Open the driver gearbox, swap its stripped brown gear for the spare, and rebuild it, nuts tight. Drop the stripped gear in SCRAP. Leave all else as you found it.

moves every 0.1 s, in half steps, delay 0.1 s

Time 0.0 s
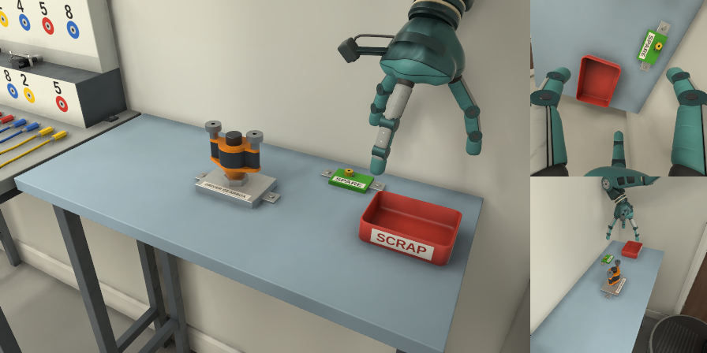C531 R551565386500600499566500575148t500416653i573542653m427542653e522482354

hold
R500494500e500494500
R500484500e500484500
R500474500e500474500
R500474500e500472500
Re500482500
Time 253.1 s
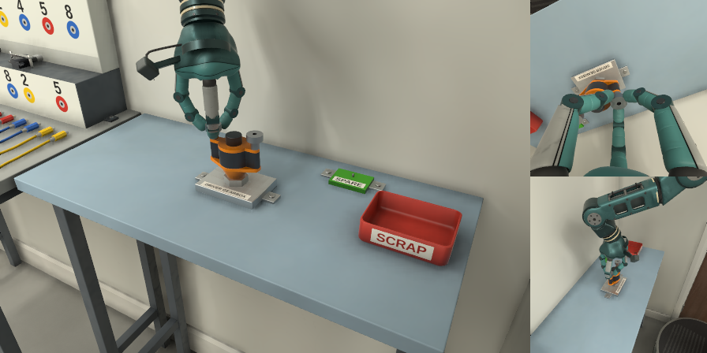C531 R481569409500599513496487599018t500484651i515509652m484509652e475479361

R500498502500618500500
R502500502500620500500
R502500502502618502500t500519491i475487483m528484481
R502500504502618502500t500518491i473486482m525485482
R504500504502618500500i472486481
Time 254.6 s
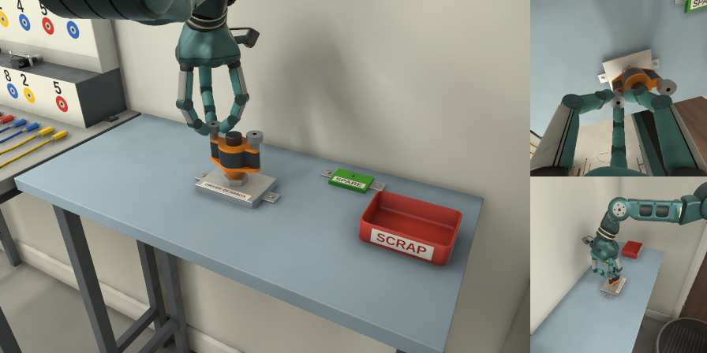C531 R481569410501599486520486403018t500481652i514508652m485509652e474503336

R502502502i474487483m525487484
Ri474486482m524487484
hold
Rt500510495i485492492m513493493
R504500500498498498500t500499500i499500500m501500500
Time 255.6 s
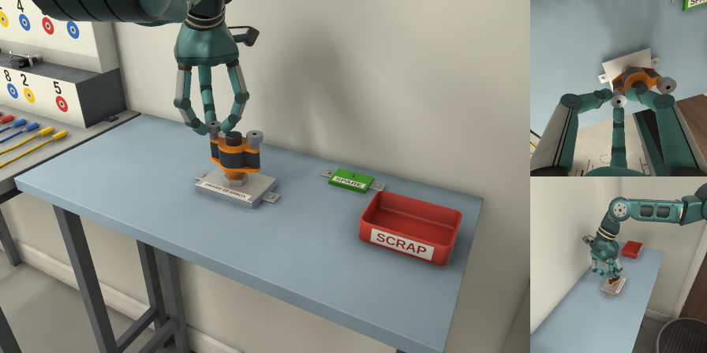C531 R481568410504599487531486406024t500480653i518510652m483510652e474503336

R498494500500380500500t500496499
R498498500500378502500t500496500
R498498502500378502500t500499500
R500500500502380502500
R500500498502378500500
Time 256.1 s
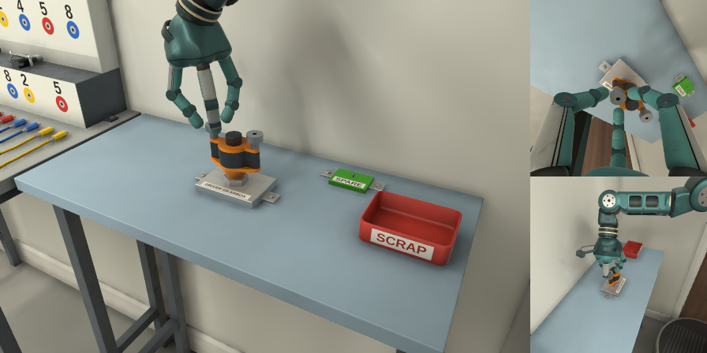C531 R481567410513599497597487481033t500474652i521512652m479512652e478496344

R500500498500378500500
R500498500500378500500
R500498500500380500500
R500500498500380500500
R500500498500380500500
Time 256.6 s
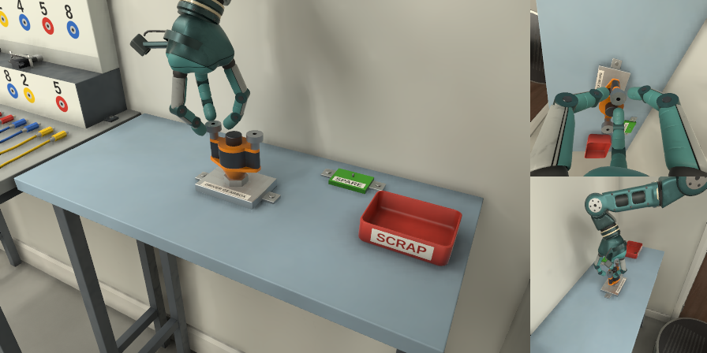C531 R482567410508599511562486578033t500475652i521512652m479512652e478485356

R500498498500378500500
R500498500500378500500
R502500500500380498500
R502500500500378498500
R500500500500378498500
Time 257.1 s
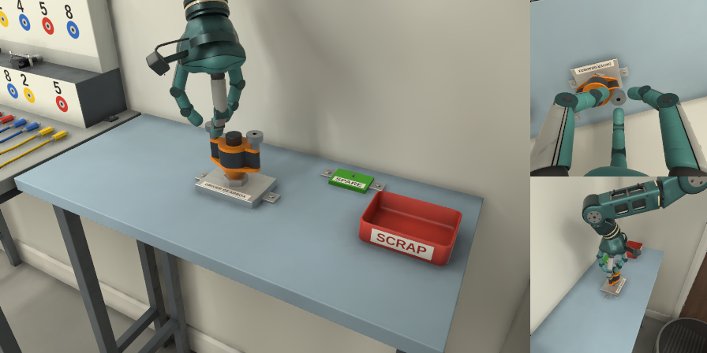C531 R482567410494599512459486590033t500475652i521512652m479512652e473485357

R500500500500380500500
R500502500500380500500
R500502500500378500500
R500500500502378500500
R500500500502380500500
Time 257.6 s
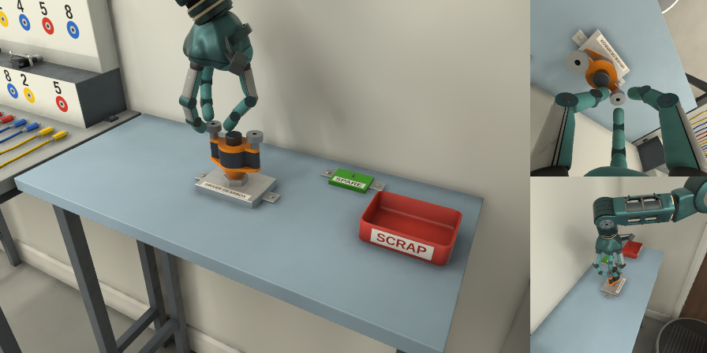C531 R481567410486599500401486505033t500475652i521512652m479512652e469496346

R500502500502380500500
R500504502502386498500
R502508502502400498500
R502510500500424500500
R500508500500448500500
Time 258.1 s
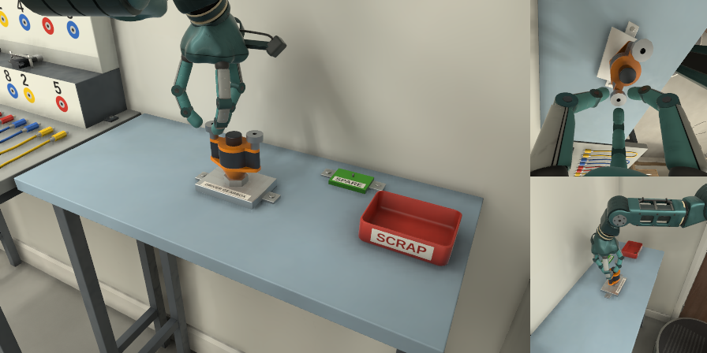C531 R481568410493599489445487418033t500475652i521512652m479512652e471502337

R500504500502472500500
R500502500502488500500
R502500498
hold
Ri502501500
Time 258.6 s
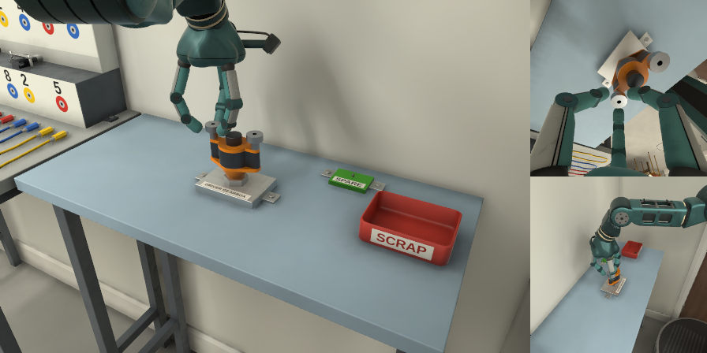C531 R481568410496599488468487406032t500475652i521512652m479512652e472503335

Rt500503500i498499500m502499500
Rt500504500i497498500m504498500
R502502500498500500500t500504500i497498501
Rt500504500i497498500m504498500
R500500500500502500500t500504500i497498500m504498500
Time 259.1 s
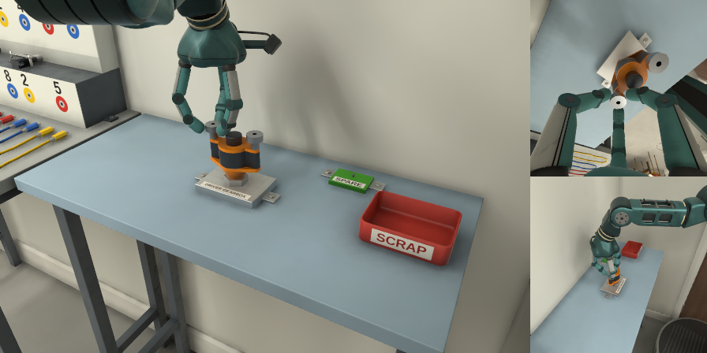C531 R482569410496599487467487406025t500479652i518510652m482511652e472503335

R500500500500506500500t500504500i496498500m499500500
R500500500500514500500t500501500i499500500m501499499
R500500500500532500500t500508496i490494495m512493494
R500500498500552500500t500514493i483490490m520488489
R500500498500580500500t500515492i482490489
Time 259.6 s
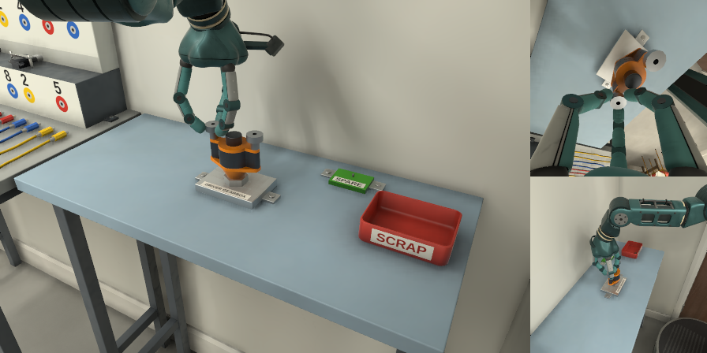C531 R482569410494599488456486411021t500481653i516509652m483510652e471503336

R502500498500602500500t500516492m520489488
R502500496498612500500t500518491i479488487m521488487
R500500496498614500500t500519490i477487485m524486484
R498500498498614500500i477487484m527484482
R500500498498614500500i478487485
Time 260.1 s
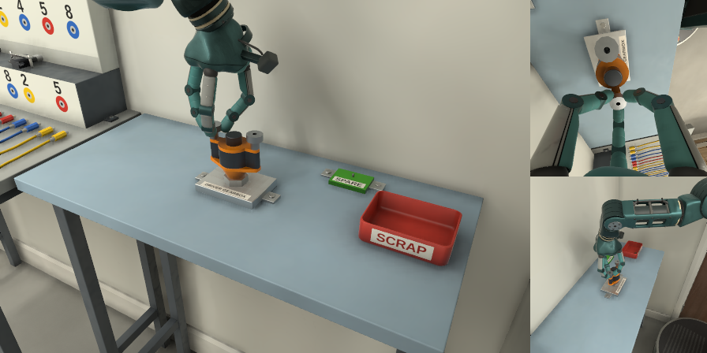C531 R482569410486599497404486476019t500482652i514508651m483510652e469499342

R498500496498616500500i476486484m525485483
R498498498498616500500
R498498500498616500500
R500500502498616500500
R498500498498616502500i477487485
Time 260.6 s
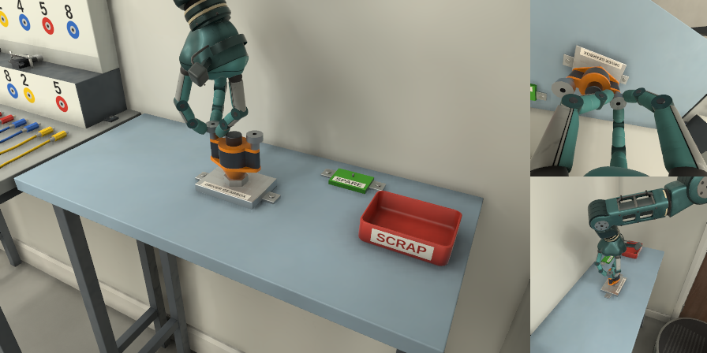C531 R481569410491599510429487569019t500482651i514508651m483510652e471488354

R496498498500616502500
R500498500500616500500
R500498502500616502500e524488508
R498500502500616502500
R498500504502614502500i474486483
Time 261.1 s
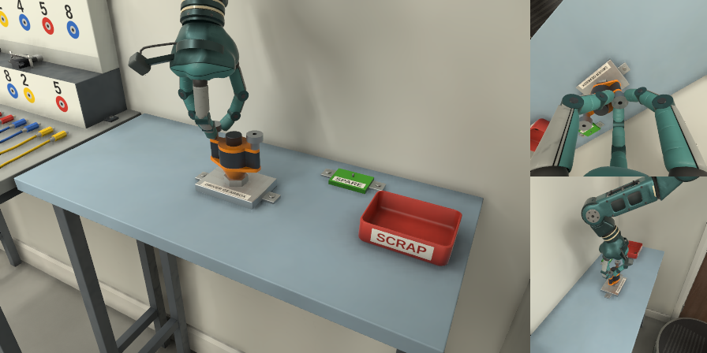C531 R482569409503599512522488597018t500484651i516509652m485509652e476478362

R502500502500616500500
R500500500500616502500
R500500504502614500500
R502500506502614500500i473486483m523487485
R504502502500616500500i474486483m525486484
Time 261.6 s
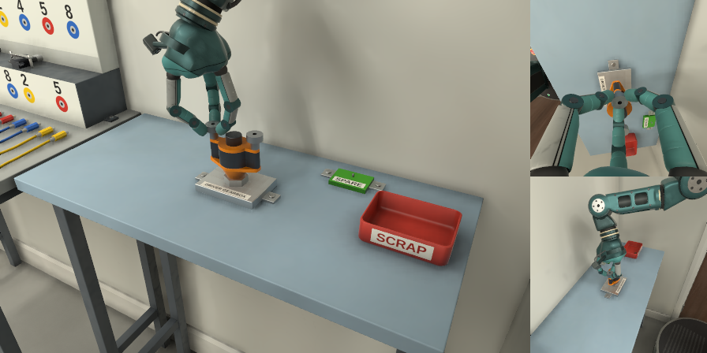C531 R481569410512599504594487532019t500484651i516509652m484509652e479490352

R500502500502616500500i476487484
R504500502502616498500
R504502502500614498500
R502502500500608500500
R500502502502600498500
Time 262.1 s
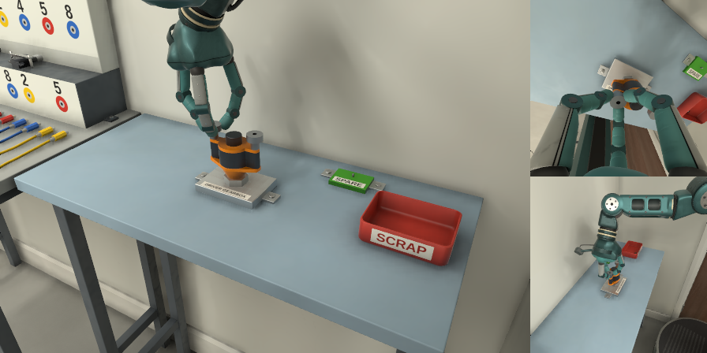C531 R482569410510599490577486437018t500481652i514508651m485509652e477499340

R504502502502584498500
R504502500500566498500
R500500498500536498500i476487484m526485483
R498500496500514498500
hold
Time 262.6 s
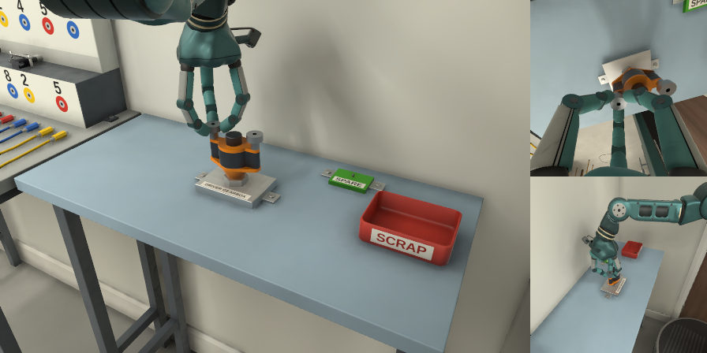C531 R482569410502599487523487404018t500484651i514508651m483510653e474503336

Ri477488484m528485481
Rt500513494i483491490m520489488
Rt500504498i495497497m506497497
Rt500499500i501500500m499500500
Rt500499500m499501500
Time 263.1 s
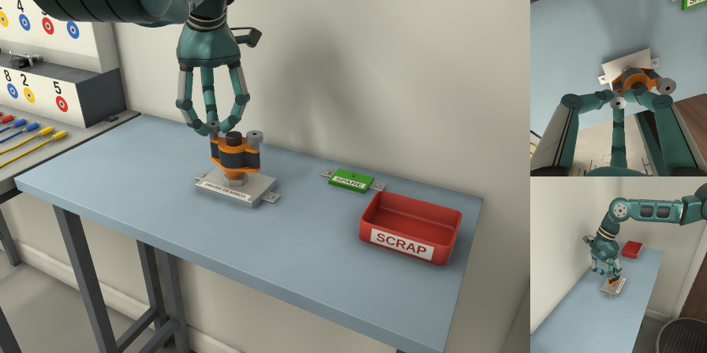C531 R482569410502599487522487403020t500482652i515509651m483510653e474503336

Rt500499500i501501500m498501500
Rt500498500i501501500m498501500
R500498500t500494500i505503500m494503500
R500484500t500487500i512507500m490506500
R500466498t500483501i516509501m487508500
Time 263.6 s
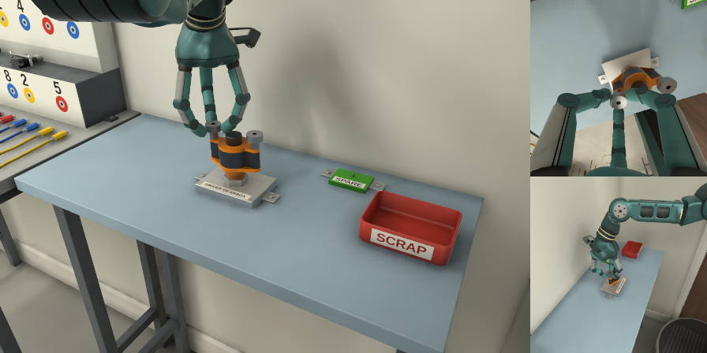C531 R481568410503599487521487403030t500477652i519511652m479512653e474503336

R500452494t500482501i517510501m485509500
R500444488502496502500t500486500i513508500m487507499
R498436474508488504500m492505500
R496434458512482504500t500496500
R493444440514478504500i502501500m498501500
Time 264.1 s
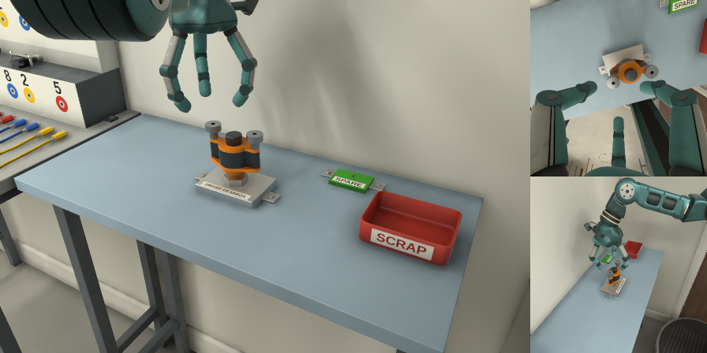C531 R481554406502600491527491404074t500455652i539522652m461522652e474505332

R493458432512478504500
R495476442508486504500
R496488460504492502500
R498498482
hold
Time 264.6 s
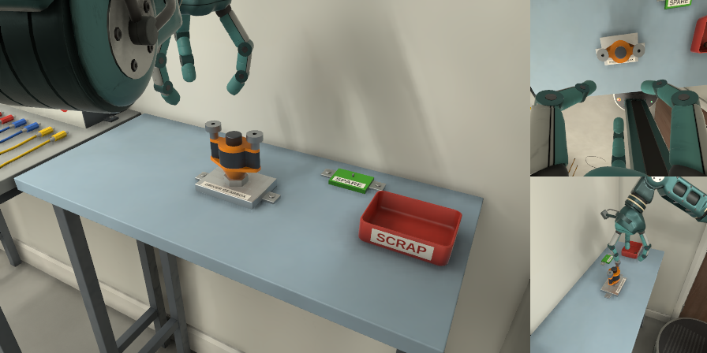C531 R479546393500600500539500408076t500454653i540523652m460523652e473511317

hold
R500500500
hold
hold
hold
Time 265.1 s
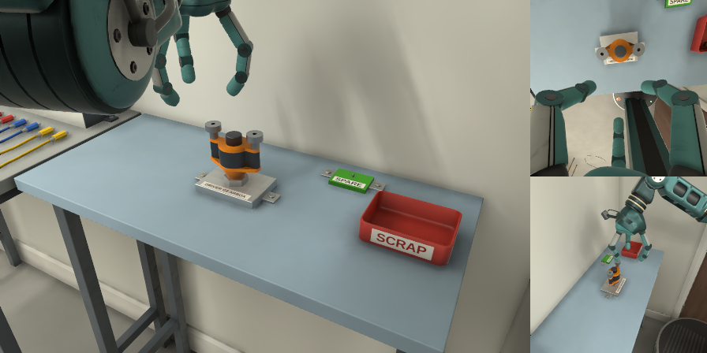C531 R479546393500600500539500408076t500454653i540523652m460523652e473511316

hold
hold
hold
hold
hold
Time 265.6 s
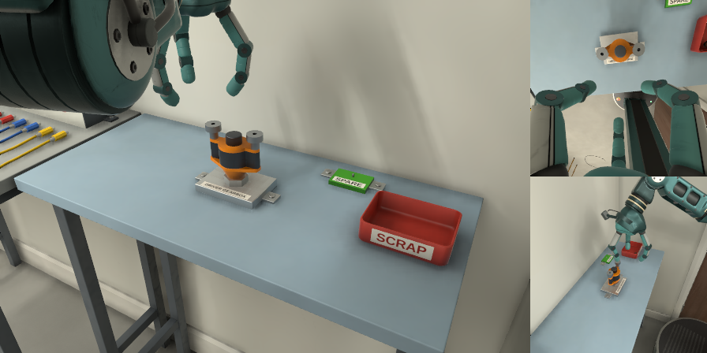C531 R479546393500600500539500408076t500454653i540523652m460523652e473511316

hold
hold
hold
hold
hold
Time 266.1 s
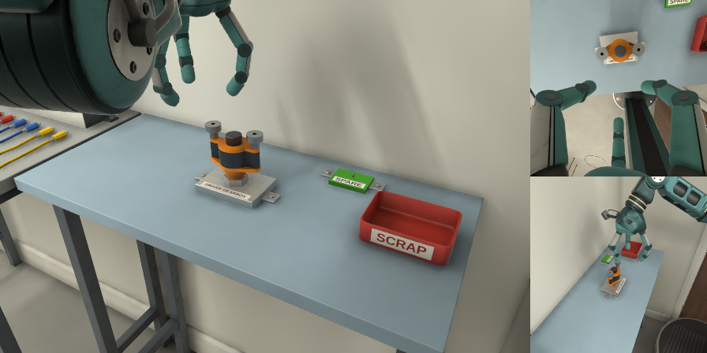C531 R479546393500600500539500408076t500454653i540523652m460523652e473511316

done
